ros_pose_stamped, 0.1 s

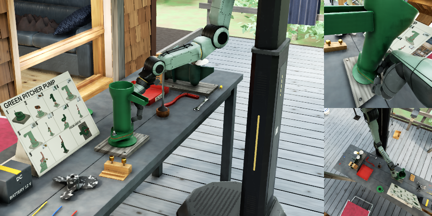R 343 490 858, -14 19 -97, 80 60 0, 6, tips 22 38 129, 24 74 131, 8 53 89, -14 49 80. Base. Camera -607 2273 1761, 38 -84 -38, -91 -41 1
pose: {position: {x: 0.3426, y: 0.4903, z: 0.8577}, orientation: {x: -0.445, y: -0.887, z: -0.055, w: 0.108}}
gripper: {position: 0.0065}
thumb: {thumb_x: 0.0222, thumb_y: 0.0377, thumb_z: 0.1289}
index: {index_x: 0.0237, index_y: 0.0740, index_z: 0.1308}
middle: {middle_x: 0.0078, middle_y: 0.0526, middle_z: 0.0892}
ring: {ring_x: -0.0136, ring_y: 0.0486, ring_z: 0.0797}
base: {forward: 0.0000, left: 0.0000, turn_left: 0.000}

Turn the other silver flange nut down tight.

gripper: {position: 0.0021}
thumb: {thumb_x: 0.0222, thumb_y: 0.0395, thumb_z: 0.1288}
index: {index_x: 0.0247, index_y: 0.0690, index_z: 0.1308}
middle: {middle_x: 0.0078, middle_y: 0.0526, middle_z: 0.0894}
ring: {ring_x: -0.0136, ring_y: 0.0486, ring_z: 0.0798}
base: {forward: -0.0001, left: 0.0000, turn_left: 0.000}
